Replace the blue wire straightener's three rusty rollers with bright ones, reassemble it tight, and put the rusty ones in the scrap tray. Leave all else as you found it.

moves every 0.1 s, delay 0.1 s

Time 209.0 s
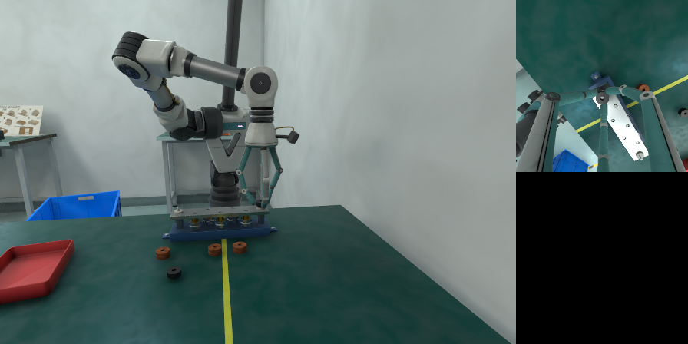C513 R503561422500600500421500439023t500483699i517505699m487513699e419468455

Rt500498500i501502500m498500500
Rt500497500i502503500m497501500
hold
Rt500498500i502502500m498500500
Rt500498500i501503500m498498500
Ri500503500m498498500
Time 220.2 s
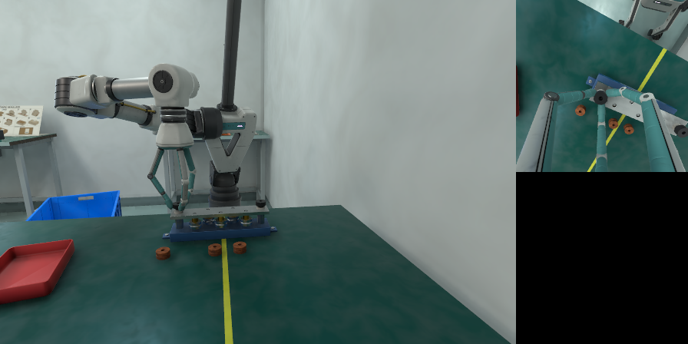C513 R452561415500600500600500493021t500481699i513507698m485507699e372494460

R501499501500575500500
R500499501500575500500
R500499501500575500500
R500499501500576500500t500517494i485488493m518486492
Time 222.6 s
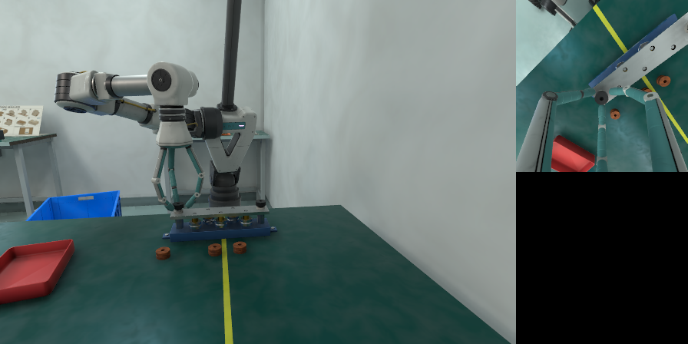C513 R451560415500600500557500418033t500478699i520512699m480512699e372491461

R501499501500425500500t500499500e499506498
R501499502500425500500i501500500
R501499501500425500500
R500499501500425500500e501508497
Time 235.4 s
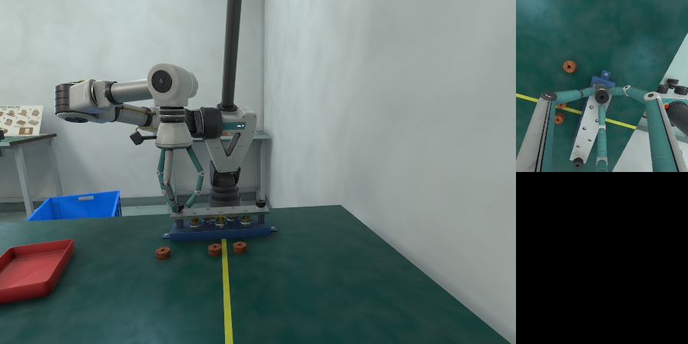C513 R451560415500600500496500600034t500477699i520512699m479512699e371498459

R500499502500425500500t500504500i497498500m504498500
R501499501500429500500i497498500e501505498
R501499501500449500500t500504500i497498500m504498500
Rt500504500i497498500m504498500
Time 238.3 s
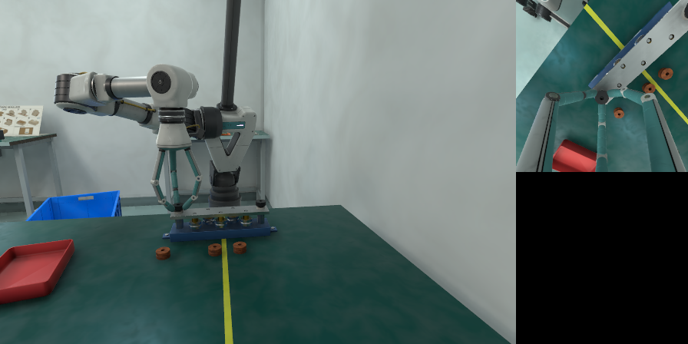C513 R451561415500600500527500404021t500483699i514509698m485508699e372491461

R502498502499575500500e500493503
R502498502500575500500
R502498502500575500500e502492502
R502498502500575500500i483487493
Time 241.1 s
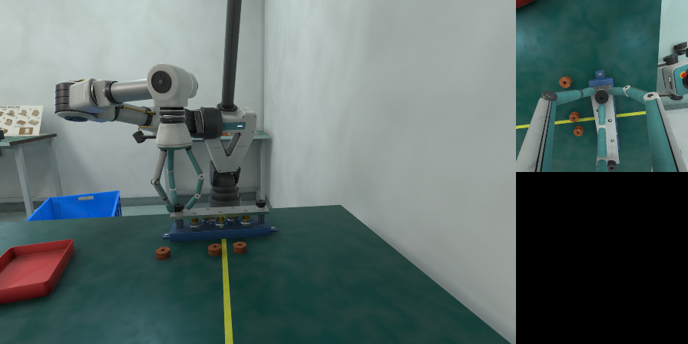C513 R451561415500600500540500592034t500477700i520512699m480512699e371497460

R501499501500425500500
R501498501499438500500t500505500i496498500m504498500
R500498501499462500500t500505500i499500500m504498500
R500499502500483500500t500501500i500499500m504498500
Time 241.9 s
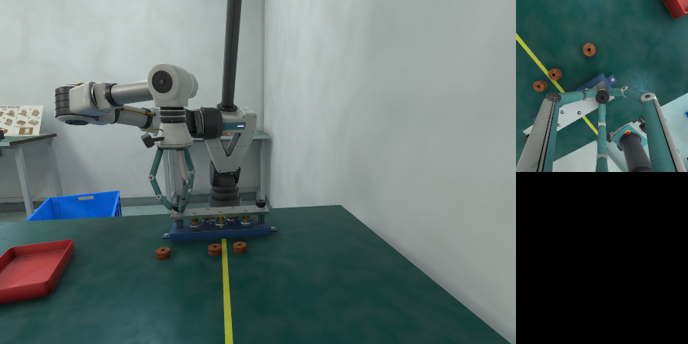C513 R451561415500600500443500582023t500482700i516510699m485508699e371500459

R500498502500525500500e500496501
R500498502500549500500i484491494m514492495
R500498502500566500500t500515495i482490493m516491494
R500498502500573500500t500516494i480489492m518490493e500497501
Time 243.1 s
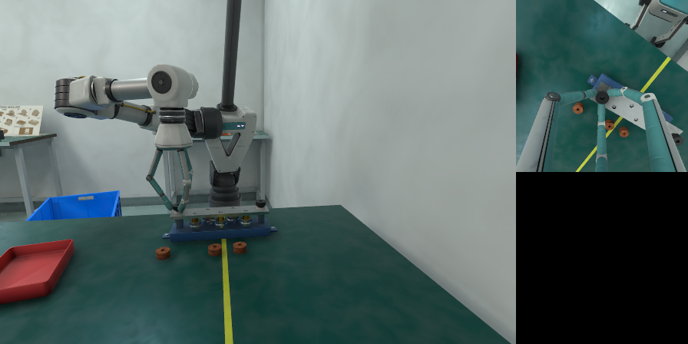C513 R451561415500600500599500517021t500483699i515509699m486507699e371495460

R502498502500576500500i481487492m521491492
R502498502500576500500
R502498502500576500500
R502498502500576500500m520488492
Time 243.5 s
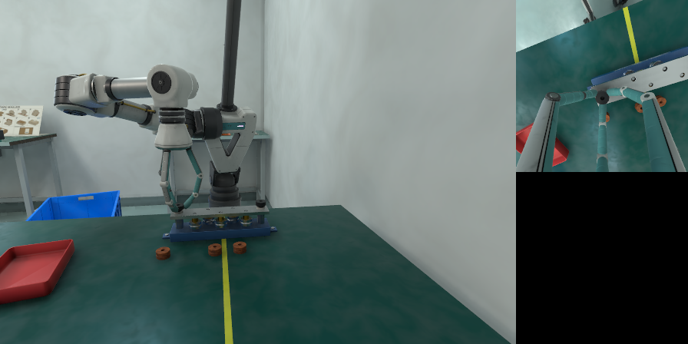C513 R451561415500600500567500426021t500484699i516507699m487510699e371493461

R502498502499576500500t500516495i479491492m519486492e502490503
R502498501499576500500
R502498501499576500500
R502498501500571500500i478492492m518485492e502492502
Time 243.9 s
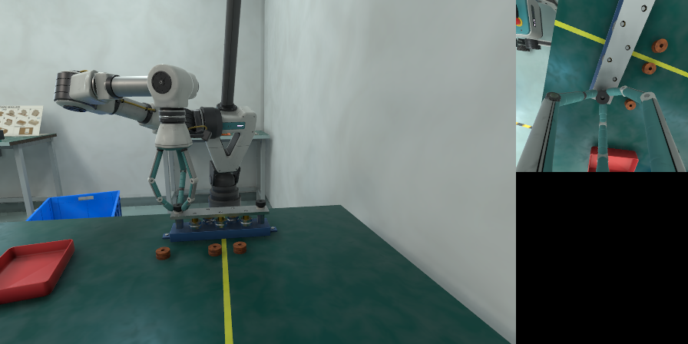C513 R451561415499600500484500401021t500484699i516507699m487510699e372490462

R502498501500550500500
Ri476494492m517482491
R501498501499510500500i476496492m516481491
Ri475497492m515479491
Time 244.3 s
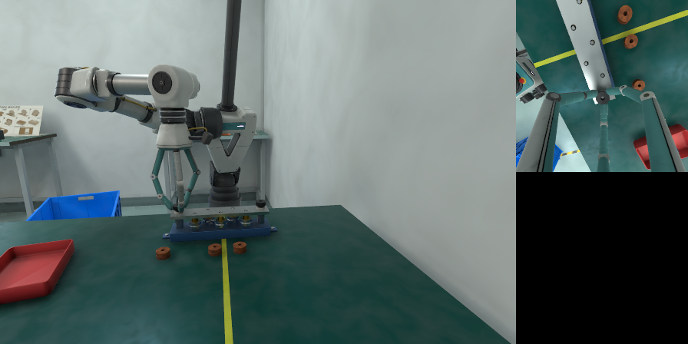C513 R451561415499600500435500424020t500485699i517505699m488512699e373488462

hold
R501498501500500499500i474498492m515478491
hold
hold
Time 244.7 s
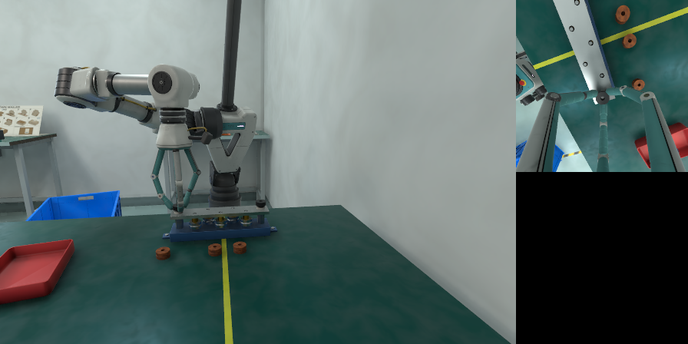C513 R451561415500600500434500425020t500485699i516506699m487511699e372488462

Ri474499492m515478491
R501498501500514500500t500517494i472498490m518476489
R501498501500538500500i471497490
R500498501500546500500m519476489
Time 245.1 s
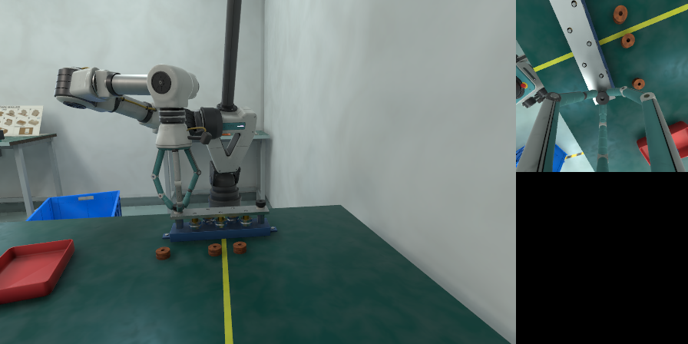C513 R451561415500600500428500430020t500485699i516507699m486511699e372488462

R500498501500534500500i471497490e501496501
hold
Ri470500490m517473489
Ri469502490
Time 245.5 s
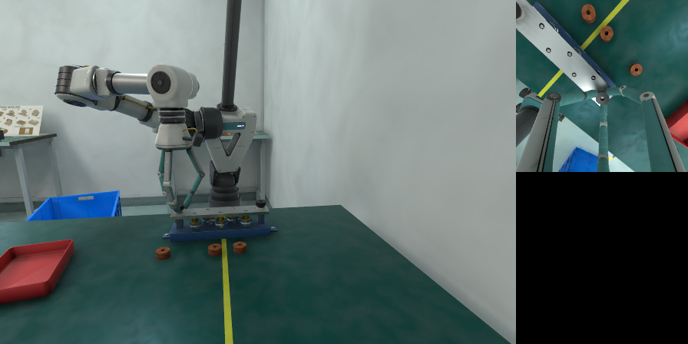C513 R451561415500600500408500460020t500485698i516506699m487512699e372486463

hold
hold
Ri470502490m517471488
R500498502500509500500
R500498502500523500500
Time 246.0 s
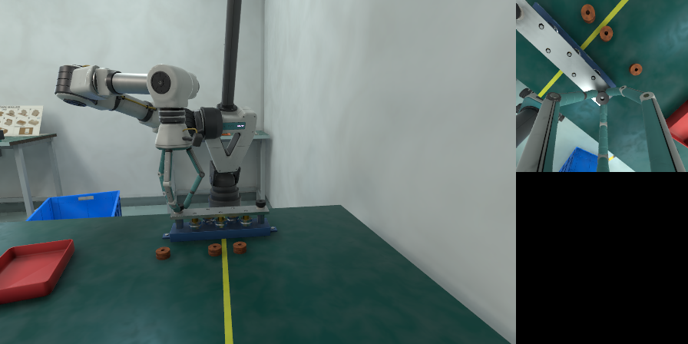C513 R451561415500600500408500460020t500485699i516506699m487511699e372486463

R500498502500527501500
R500498502500520501500
R501498502
Ri478490491m515473489
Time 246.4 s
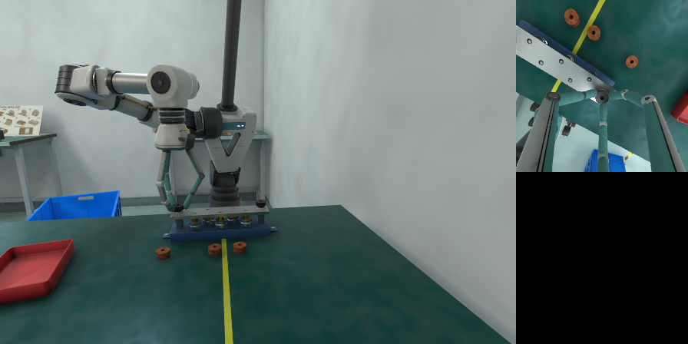C513 R451561415500600500402500482020t500483699i510514698m488510699e372486463

Ri499485498
R502498499499501500500t500519494i503484499m516484491
Rt500520494i503483500m517506497
Ri501487500m515504498
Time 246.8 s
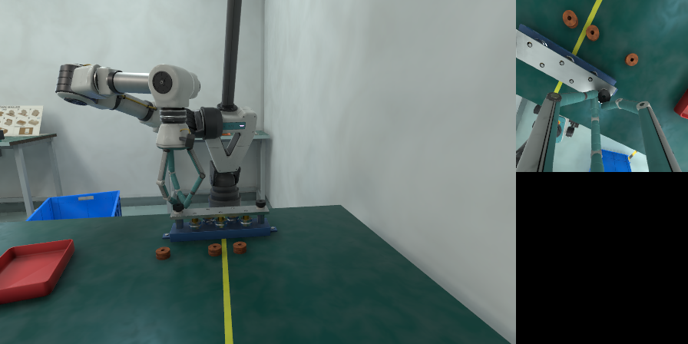C513 R452561416500600501401500485017t500486698i488512690m493487692e373486463

Rt500513496i507490502m508507500
R499500498t500500499i519497506m495513504
Rt500491501i529502508m486519506
Rt500490501i532503509m483521507
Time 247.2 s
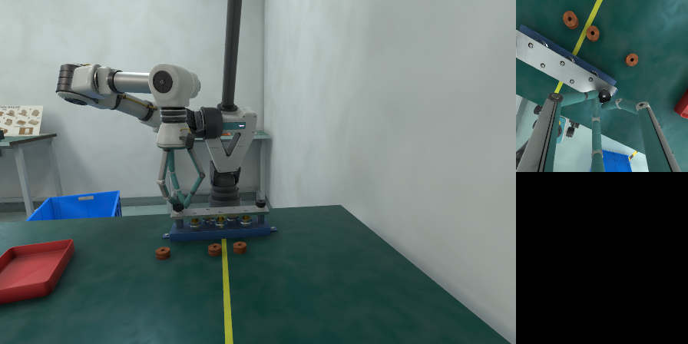C513 R452561416500600500401500485016t500486699i488512691m493489693e373486463

Rt500491501i536504509m487520505
Rt500497500i536502508m497509501
Ri537501508m502502500
Ri513497501m503498499
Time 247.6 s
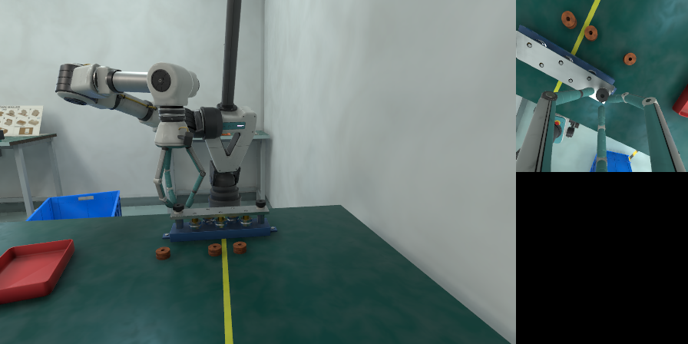C513 R451560415500600500401500486038t500475700i519516700m477514700e373486463

Rt500501500i494496499
Ri488496499
Ri490498499
Ri495499499
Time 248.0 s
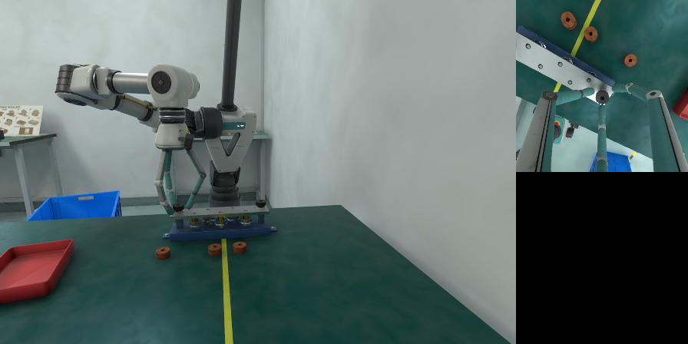C513 R451561415500600500401500486038t500477700i526513700m479512700e373486463

hold
hold
R501490501
R501481501t500498500i501501500m499501500
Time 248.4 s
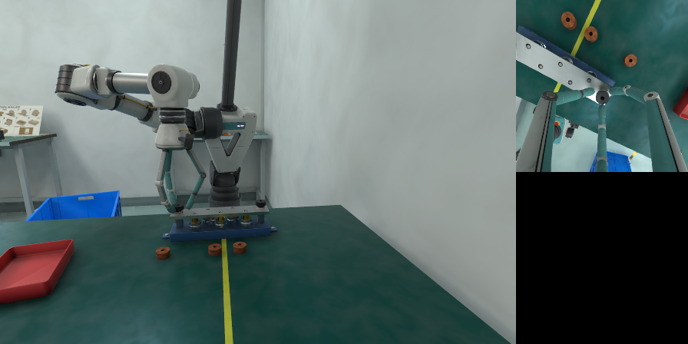C513 R451561415500600500401500485034t500477700i521512699m479512700e373486463

R500476497
R499480490500498500500
R497489476500496500500e511497494
R496499462500495500500e516499490
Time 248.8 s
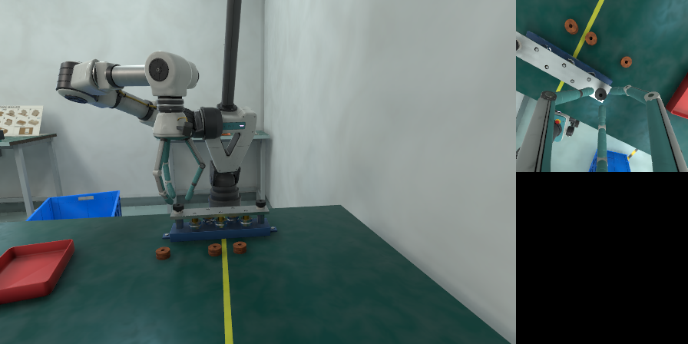C513 R451554413500600500401500484037t500475700i522512700m478513700e373484463

R495508453500495500500
R495516453500495500500
R496525460499494500500
R497531470499494500500
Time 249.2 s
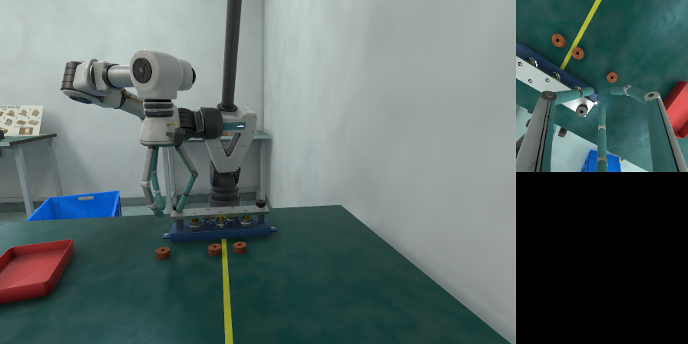C513 R449558397500600501402500478037t500475700i522512700m478513700e379484459

R498532481499494500500
R499528491499494500500
R500517497
hold
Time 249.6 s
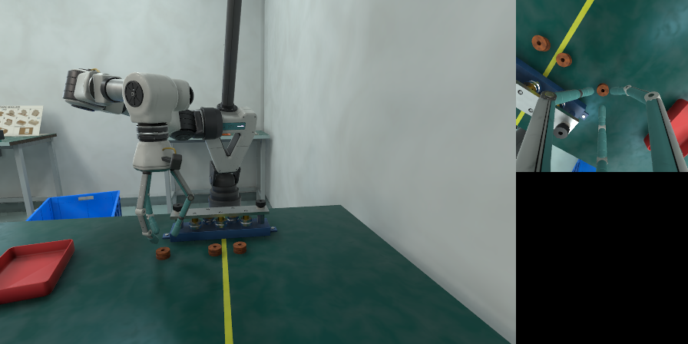C513 R448568390500600501404500472037t500475700i522512700m478513700e383490455

R500501501
hold
hold
hold
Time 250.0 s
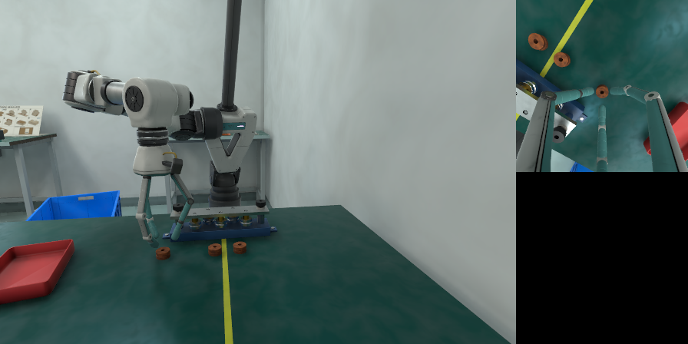C513 R448570390500600500405500470037t500475700i522512700m478513700e382491455

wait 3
R501508502
R500518502e501507497
R500523502e501508497
R500521502
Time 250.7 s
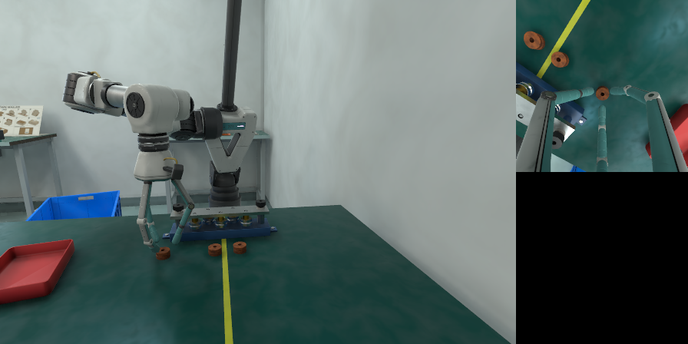C513 R448574390500600500405500470037t500475700i522512700m478513700e382492455

R501513502
hold
hold
Rt500503500i498499500m502498500
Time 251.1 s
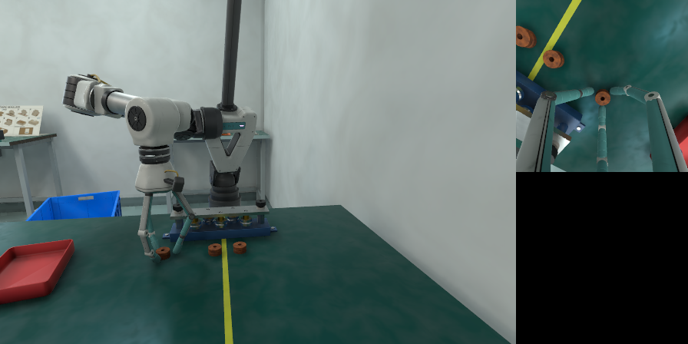C513 R448579390500600500404500470037t500475700i522512700m478513700e382493454

Rt500506500i496498500m504497500
R500498501i496498500m504497500
Rt500506500i496498500m505498500
Rt500506500i496497500m505498500
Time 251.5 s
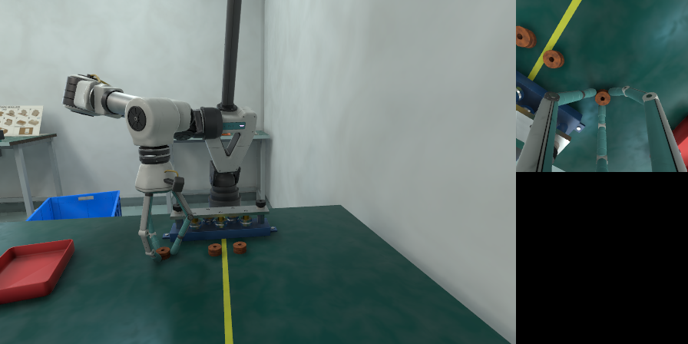C513 R448579390500600500404500470028t500480700i518511700m482510700e382493454

Rt500501500i499499500m501500500
Rt500505498i494496498m506496498
Rt500509496i488493495m511493495
Rt500512496i485492494m515491494
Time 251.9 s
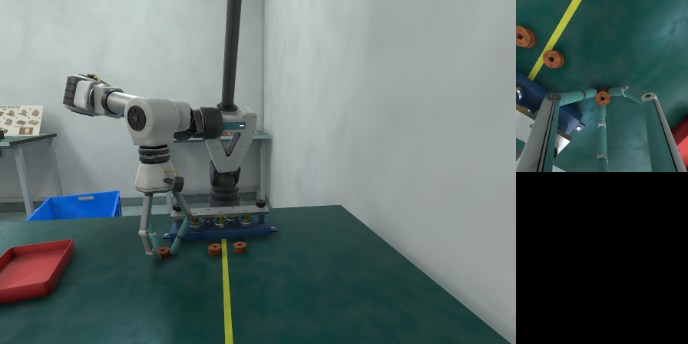C513 R448579390500600500404500470025t500482700i518510700m483510700e382493454

hold
Rt500510497
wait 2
R499489501500502500500
R496480499500505500500
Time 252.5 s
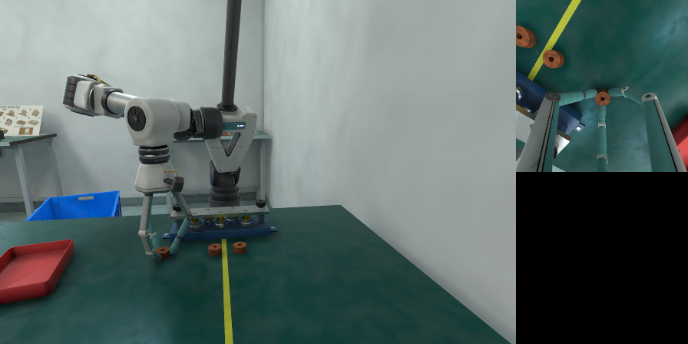C513 R448579390500600500404500470024t500483699i517510699m484509699e382493454

R483471492500508500500
R468469485500511500500
R452474477500513500500e489497507
R441479472500513501500e490500506
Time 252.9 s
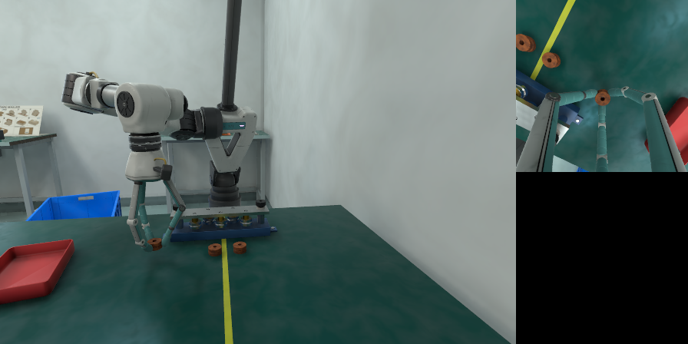C513 R443571387500600500402500478024t500483699i517510699m484509699e380492456

R434485469500513501500e492502504
R432489467500513501500
R431493467499514501500
R432495467499514501500
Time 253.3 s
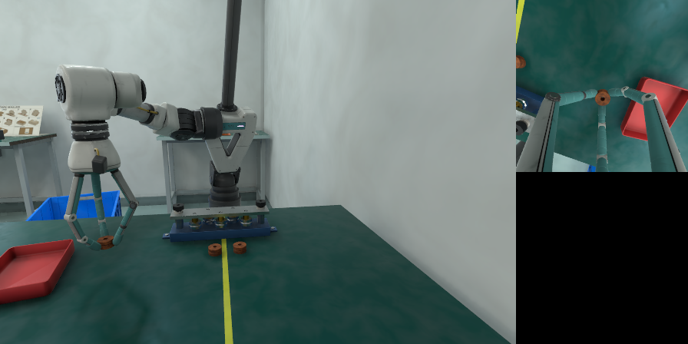C513 R422565377500600501400500494024t500483699i517510699m484509699e376492458

R434497469499513501500e510509491
R440500471500513500500e518509488
R453504478499513501500e518508487
R467508485499513501500
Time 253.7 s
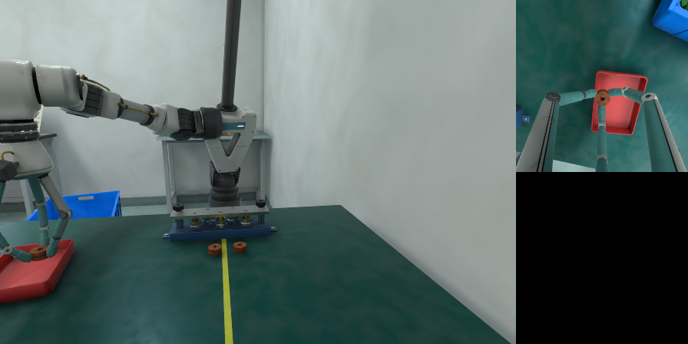C513 R399565365501600501401501510024t500483699i517510699m484509699e378494456

R483505493499509501500
hold
hold
hold
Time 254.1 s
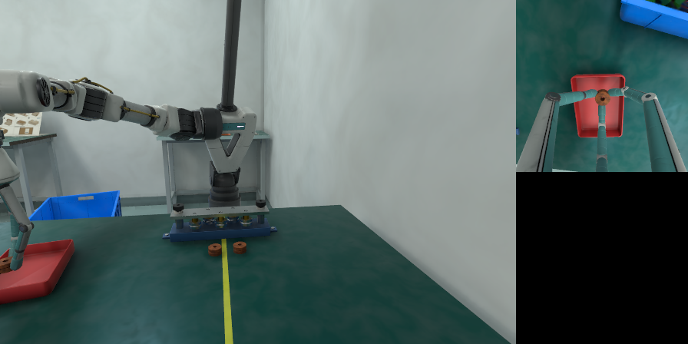C513 R390567361500600500402500522024t500483699i517510699m484509699e380496454

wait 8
R501498503
hold
hold
Ri487491495m515493495
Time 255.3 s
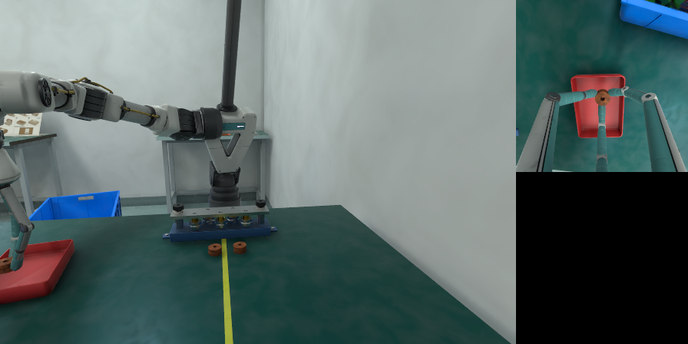C513 R390567361500600500402500522024t500483699i517510699m484509699e380496454

hold
hold
R503501503
R506506503i486493495m514492495
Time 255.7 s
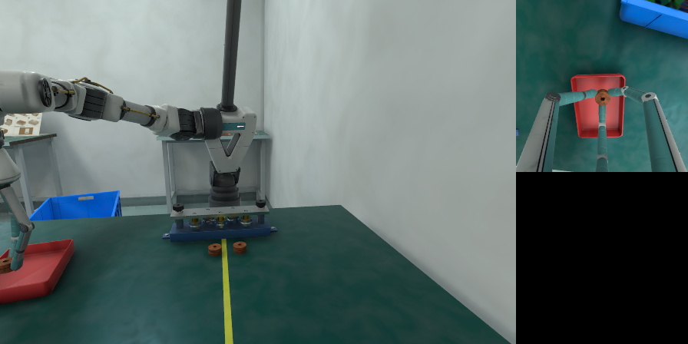C513 R390567361500600500402500522024t500483699i517509699m484510699e380496454

R507515503
R506523503
R503523503
R501518502t500507498i489494496m511494496
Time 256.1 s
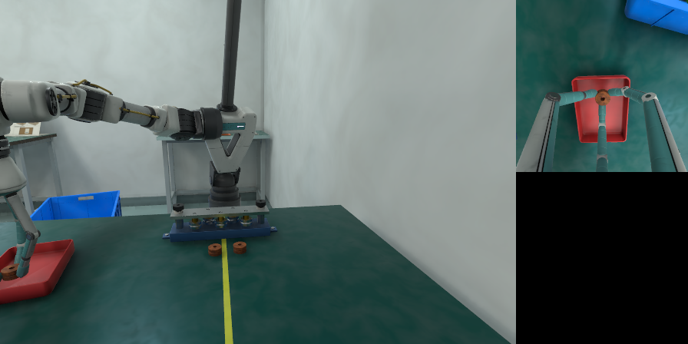C513 R392572361500600500402500522024t500483699i517510699m484510699e380498454

R501509502t500502499i496498499m504498499
Rt500499500i501500500m499500500
Rt500499500i501501500m499501500
Rt500498500i501501500m499501500
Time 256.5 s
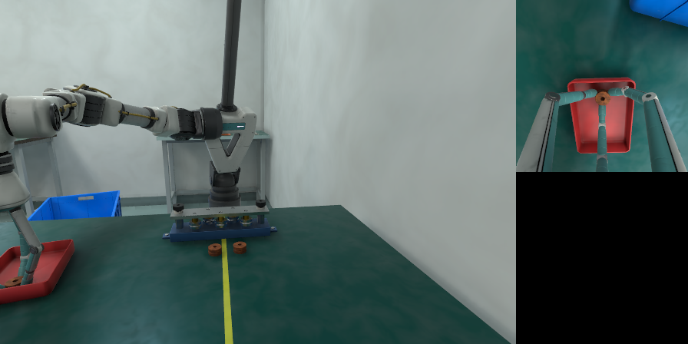C513 R392577361500600500402500522025t500482699i518510699m484510699e379500454

Rt500498500i502501500m498501500
Rt500497500i502501500m498501500
Rt500497500m498501500
hold
Rt500498500
hold
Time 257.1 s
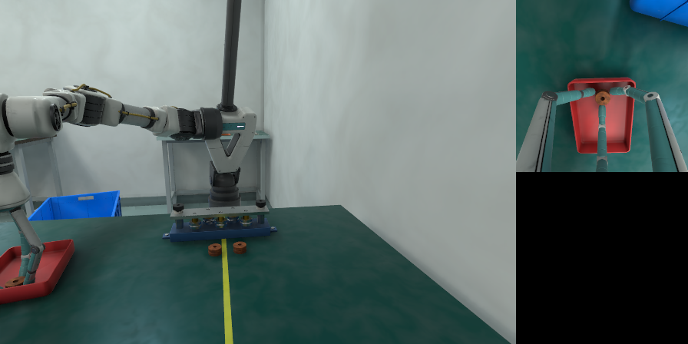C513 R392578361500600500402500522034t500476699i521512700m480512700e379500454

hold
R501489502
R501478502t500499500i501501500m498501500
R502469503500499500500e510491497
R505467504500497500500t500499500e510490498
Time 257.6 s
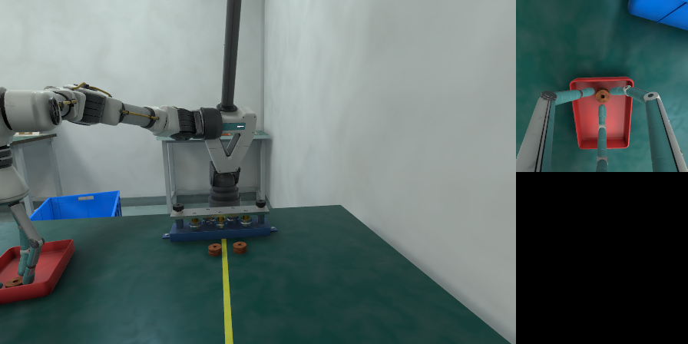C513 R392574361500600500402500522036t500475699i521513700m479512700e379499454

R516475508500492500500e507490499
R530484514500487500500
R547492520500484500500
R560495525500483500500
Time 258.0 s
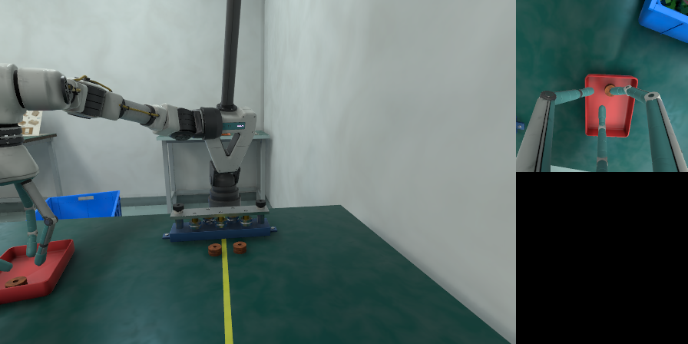C513 R399566364500600500401500512038t500475699i522513700m478513700e379495455

R568497528500483500500e505494499
R572498530500483500500e509494497
R573498530500483500500e514492495
R572498530500483499500e518494492
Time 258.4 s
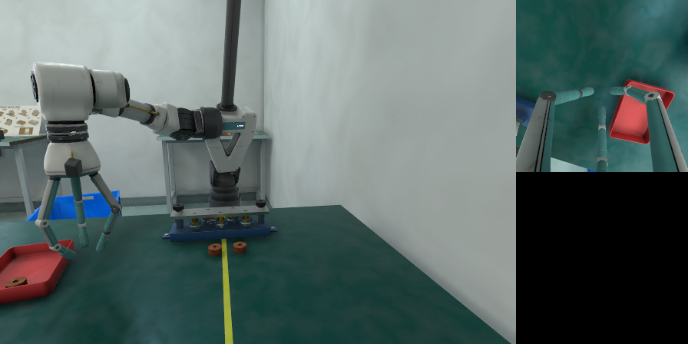C513 R422566373499600500400499491038t500475699i522513700m478513700e379492456

R572499529501483499500e524493490
R572499530501483499500
R573499531500483500500
R572502530500483500500e533495488
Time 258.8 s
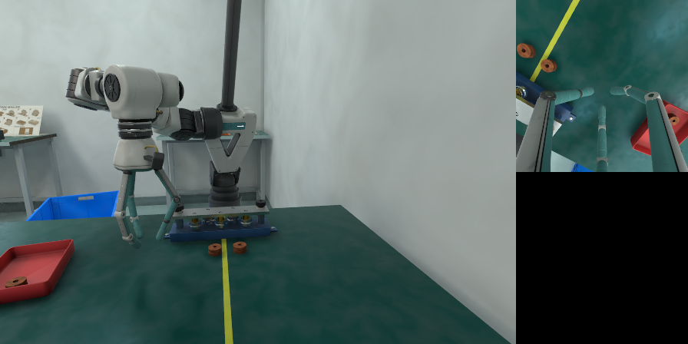C513 R443565381500600500404500473038t500475699i522513700m478513700e386489454

R569504528500483500500
R563504526500483499500
R549507521500483499500
R534509515501484499500
